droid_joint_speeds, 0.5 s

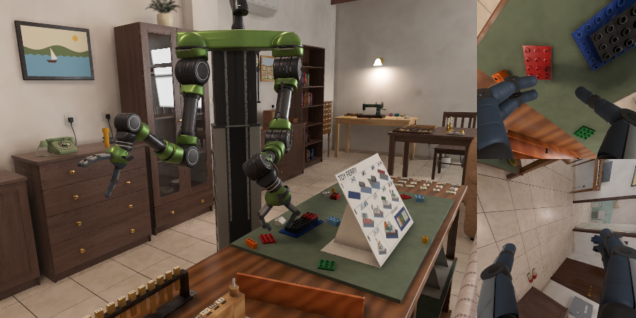R joints 44 7 121 0 -109 1, 470 -594 1054, 61 -60 -53, 37 -38 85, 126, tips 0 -75 146, 12 74 147, -12 74 147. L joints -29 30 61 -38 -105 -71, 593 18 864, 2 1 -100, 8 100 1, 53, tips 0 36 132, 12 -35 134, -12 -34 134. Torso joints 682. Base. Camera 1685 -313 1350, -96 17 -20, 18 98 -3

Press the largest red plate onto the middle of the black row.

[-0.01, 0.02, -0.04, 0.00, 0.01, 0.00, 0.00, 0.000, 0.000, 0.000, 0.000, 0.000, 0.000, 0.000, 0.000, 0.000, 0.00, 0.04, -0.07, 0.00, 0.02, 0.02, 0.58, 0.000, 0.000, 0.000, 0.000, 0.000, 0.000, 0.000, 0.000, 0.000, 0.000, -0.003, 0.002, -0.003]
